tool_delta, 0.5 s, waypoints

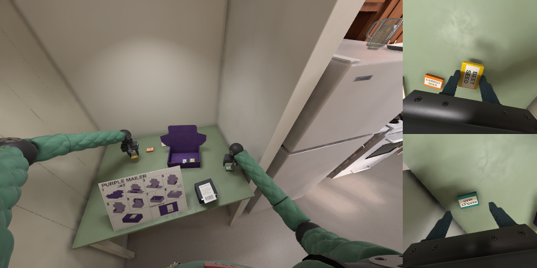R 219 839 597, -1 98 17, -100 0 -2, 85. L -532 835 688, -1 100 3, -95 0 -30, 44. Base. Head -5 41. Camera 914, 0 67 75, 100 0 0

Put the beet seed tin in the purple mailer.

R502494550500500497500 L540407476500502509490 B500500500
